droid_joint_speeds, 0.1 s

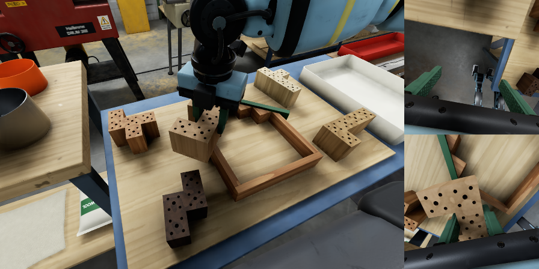R joints 147 35 -104 110 -71 84 -66, 469 -138 936, 0 1 -100, -68 -74 -1, 41. L joints 151 58 -90 117 115 -104 62, 417 270 1029, 0 0 -100, 0 -100 0, 110. Torso joints 321. Base. Head -20 49. Camera 215 -27 1218, 62 -23 -75, -34 -94 0

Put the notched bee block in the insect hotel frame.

[-0.09, 0.63, 0.07, 0.15, -0.15, 0.25, -1.81, 0.99, 0.00, 0.00, 0.00, -0.01, 0.00, 0.00, -0.01, 0.00, 0.000, 0.000, 0.000, 0.00, 0.00, 0.00]
